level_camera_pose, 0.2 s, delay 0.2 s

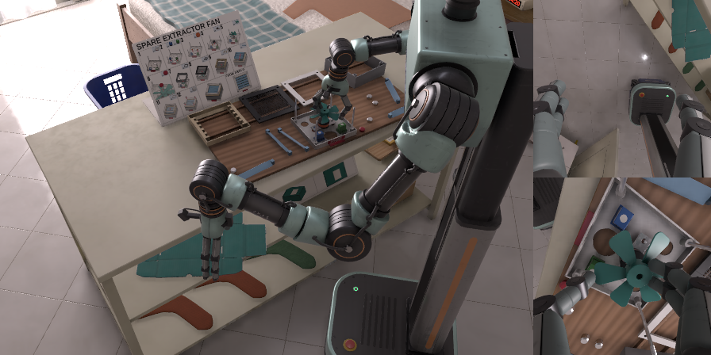R 195 1121 1407, -8 100 3, -89 -9 45, 62, tips 0 -41 145, 12 39 147, -12 39 147. L -135 1021 761, 0 100 0, 20 0 98, 126, tips 0 75 145, 12 -74 147, -12 -74 147. Base. Camera 1214, -1 71 70, 100 2 0
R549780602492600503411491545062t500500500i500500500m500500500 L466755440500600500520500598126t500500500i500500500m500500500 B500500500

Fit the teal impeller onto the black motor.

R549783601492600503411491545048t500507499i500494500m500495500
